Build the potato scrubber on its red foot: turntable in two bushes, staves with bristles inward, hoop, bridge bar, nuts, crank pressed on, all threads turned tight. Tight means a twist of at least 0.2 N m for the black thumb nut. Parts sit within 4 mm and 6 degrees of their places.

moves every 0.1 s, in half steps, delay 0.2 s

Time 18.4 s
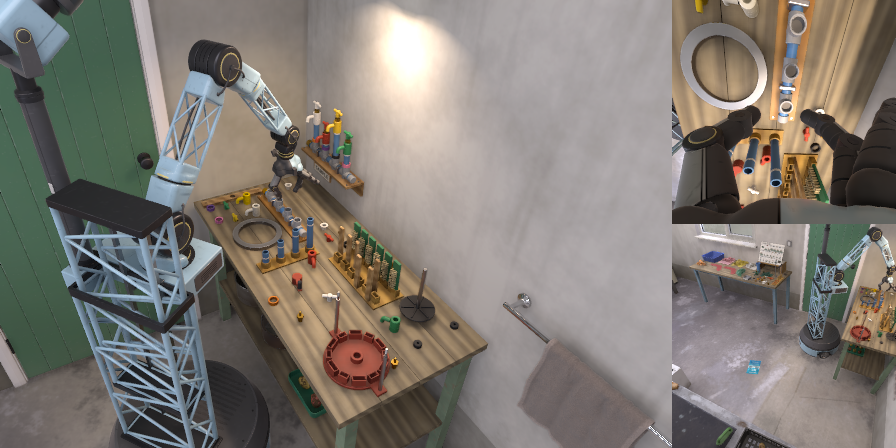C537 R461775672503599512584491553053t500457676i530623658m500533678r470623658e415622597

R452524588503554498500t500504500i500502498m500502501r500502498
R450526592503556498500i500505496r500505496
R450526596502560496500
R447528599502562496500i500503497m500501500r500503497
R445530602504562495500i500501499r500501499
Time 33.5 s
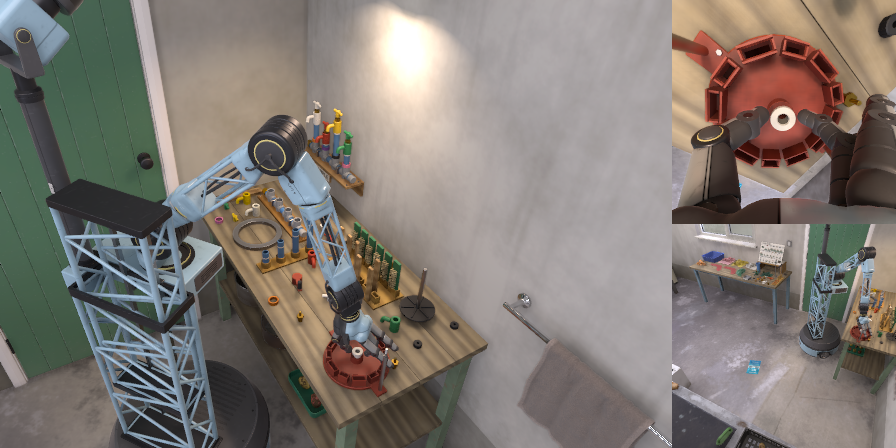C537 R528811499520598508593483467038t500468676i530613667m500529678r470613667e469638508

Ri500505496r500505496
R500498500499500503500i500503497r500503497
R500492500495500508500
R500486500492498513500i500505496r500505496e514498581
R503480501488498515500t500503500i500507494m500498500r500507494e515498593
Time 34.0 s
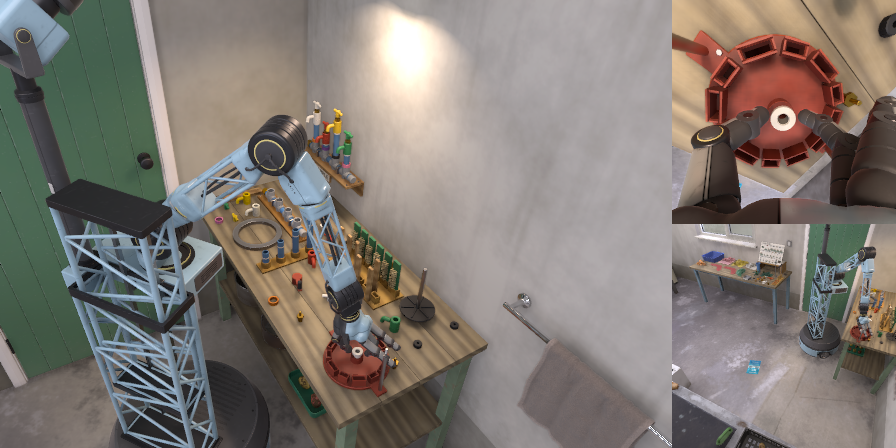C537 R528811499520598508593484467039t500468676i530619662m500530678r470619662e469638509

R503476498488500518500t500506500m500494500e512502592
R502478499488500518500t500509500m500491500e508502578
R500486500t500511500m500489500e504504547
Rt500511500i500502498m500489500r500502498
Rt500505498i500501499m500491497r500501499
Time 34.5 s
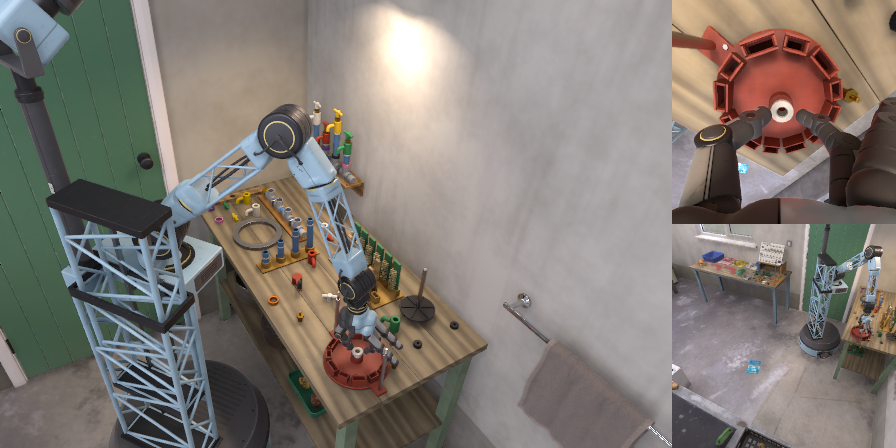C537 R528806499507600500595493469029t500472676i530623659m500525678r470623659e472638528

Rt500500501i500502498m500500501r500502498
Rt500501501m500499501
Rt500502499i500502498m500497499r500502498
Rt500515494i500499501m500478490r500499501
Rt500502500i500502498m500499500r500502498
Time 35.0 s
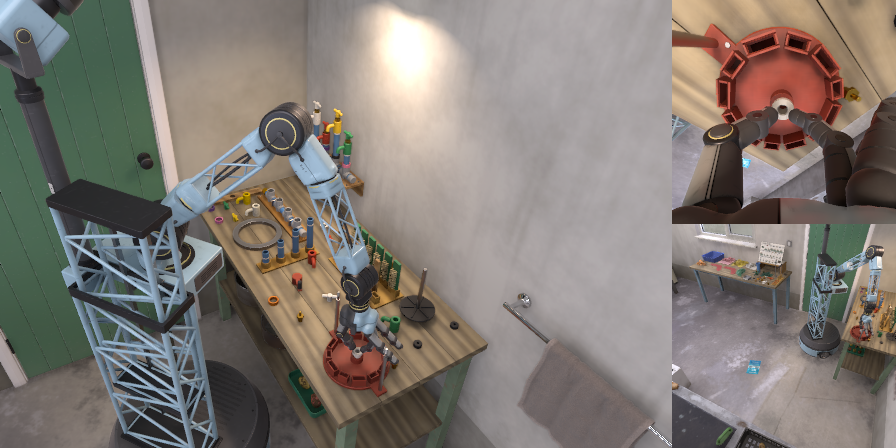C537 R528806499506600498595494469012t500480676i530622659m500516678r470622659e472638531

Rt500504499i500502498m500495499r500502498
Rt500500501i500494505m500501502r500494505
Rt500498501i500503497m500505502r500503497
R500504500t500498502
R500512500i500505496r500505496
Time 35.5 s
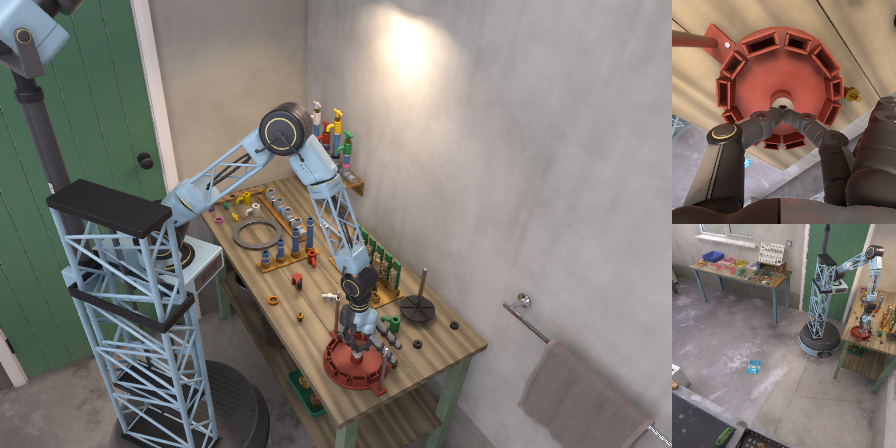C537 R528806499506600498595494469000t500486674i530618663m500508676r470618663e472638531

R500518500i500505496r500505496
R500522500i500505496m500502501r500505496
R501526502m500504502
R501526502m500504502
R501528502m500504502
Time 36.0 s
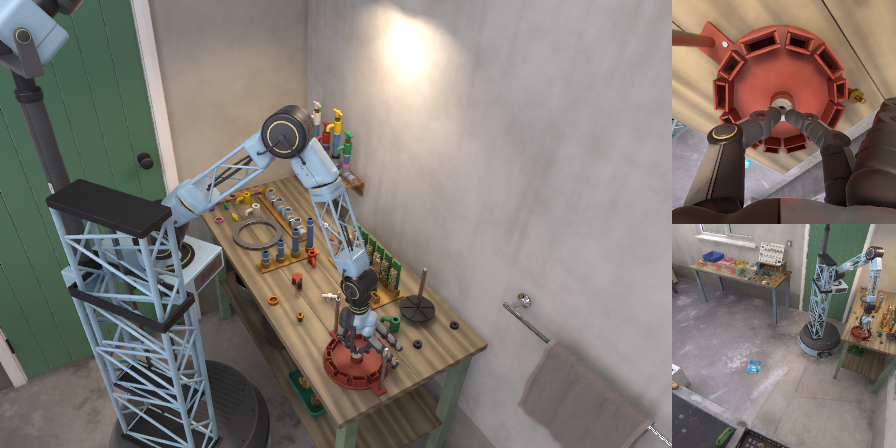C537 R528809498505600498595494469004t500484676i530624658m500511677r470624658e474639530

R503534501m500502501
R503538501t500496502m500500501
Rt500495503m500500501
Rt500498502i500499501m500495499r500499501
Rt500504499i500495504m500487495r500495504
Rt500510496i500493506m500479490r500493506
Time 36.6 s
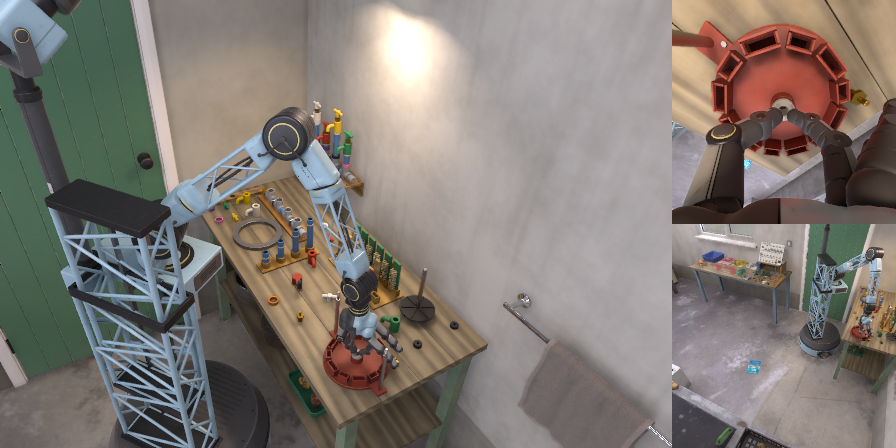C537 R528810499505600499595495469004t500486673i530625657m500514678r470625657e475641530

R504532500t500512496i500493506m500478489r500493506
R509512499t500509498i500492506r500492506
R509488499t500509498i500493505m500481490r500493505
R513464508t500504500i500498501m500487494r500498501
R517440520t500494502i500506495m500503499r500506495
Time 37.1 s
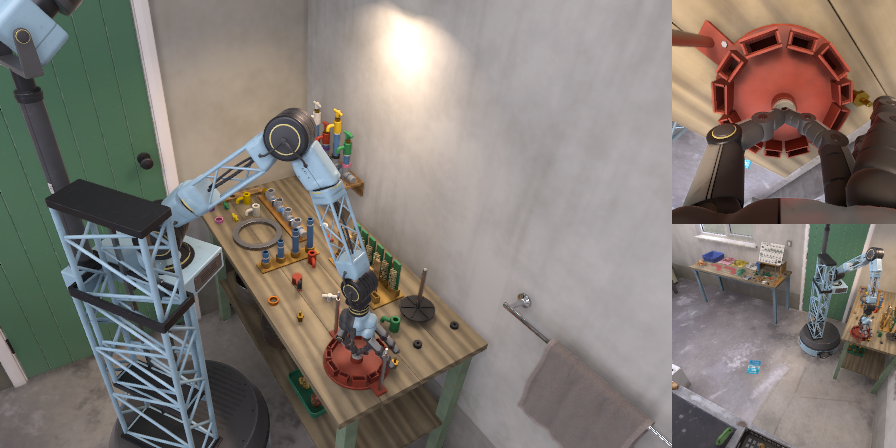C537 R528810499505600499595495469000t500490671i530615665m500507675r470615665e475641530

R538432540t500486504i500511491m500514503r500511491
R559436557t500485504i500510492m500516503r500510492
R572440570500498500500
R571440573t500494501m500506501
R570440571
